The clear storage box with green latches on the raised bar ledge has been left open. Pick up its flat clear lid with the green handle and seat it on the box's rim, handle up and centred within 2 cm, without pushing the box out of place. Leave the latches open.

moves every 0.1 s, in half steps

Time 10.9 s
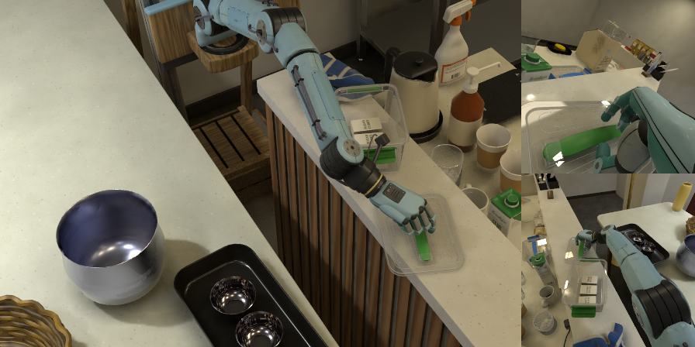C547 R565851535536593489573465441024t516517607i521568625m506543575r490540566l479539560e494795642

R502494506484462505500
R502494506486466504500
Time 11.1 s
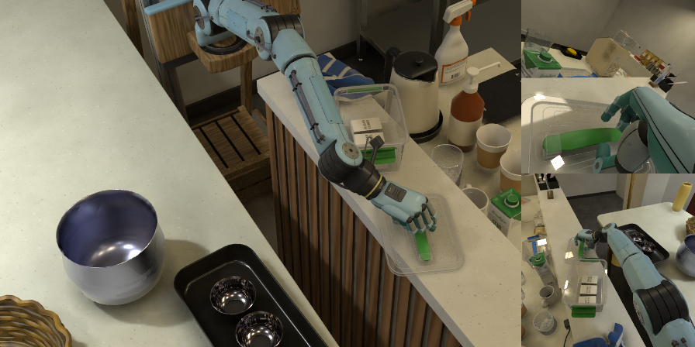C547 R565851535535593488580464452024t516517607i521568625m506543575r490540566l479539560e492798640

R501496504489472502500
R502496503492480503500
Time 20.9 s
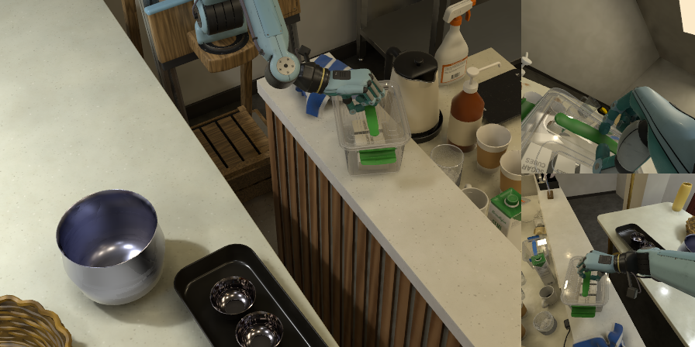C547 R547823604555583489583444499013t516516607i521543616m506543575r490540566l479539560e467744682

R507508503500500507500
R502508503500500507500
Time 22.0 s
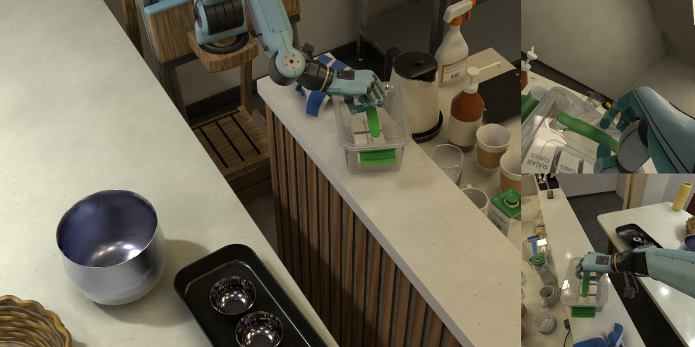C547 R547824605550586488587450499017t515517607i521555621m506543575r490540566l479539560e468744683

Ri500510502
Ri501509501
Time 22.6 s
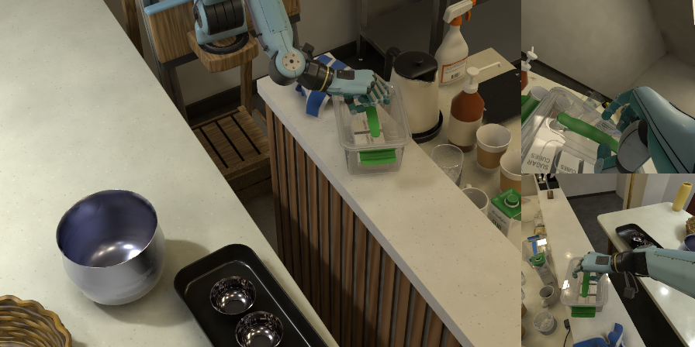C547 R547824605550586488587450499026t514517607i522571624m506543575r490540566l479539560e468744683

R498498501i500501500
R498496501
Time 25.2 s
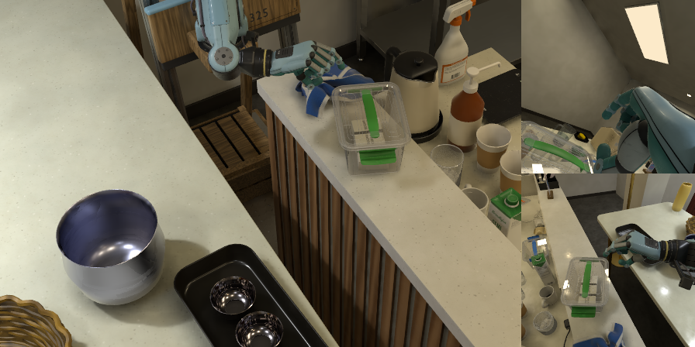C547 R521797603576564490564423498027t515516607i521572625m506543575r490540566l479539560e455740688

hold
hold
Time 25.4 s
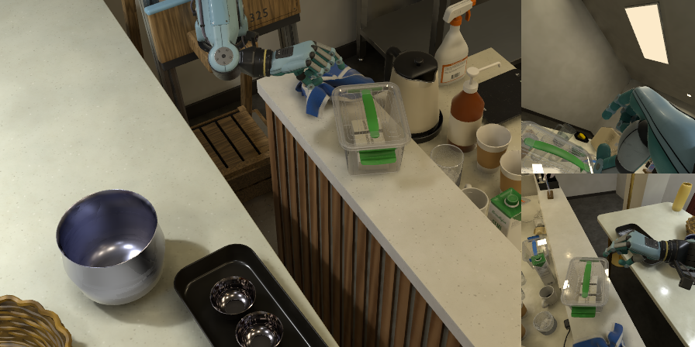C547 R521797603576564490564423498027t515516607i521572625m506543575r490540566l479539560e455740688

hold
hold
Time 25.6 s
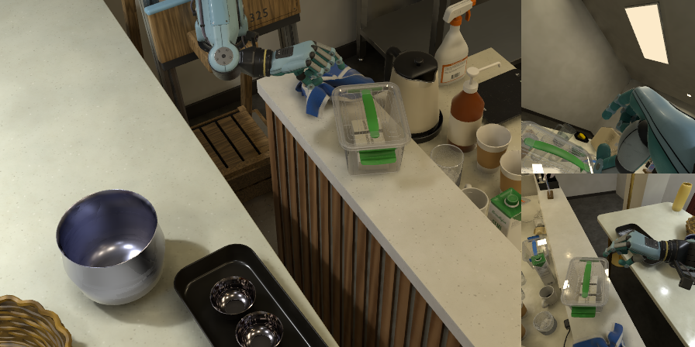C547 R521797603576564490564423498027t515516607i521572625m506543575r490540566l479539560e455740688

hold
hold
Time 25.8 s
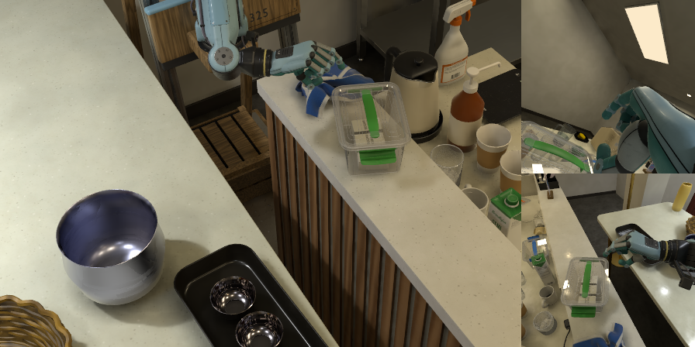C547 R521797603576564490564423498027t515516607i521572625m506543575r490540566l479539560e455740688

done
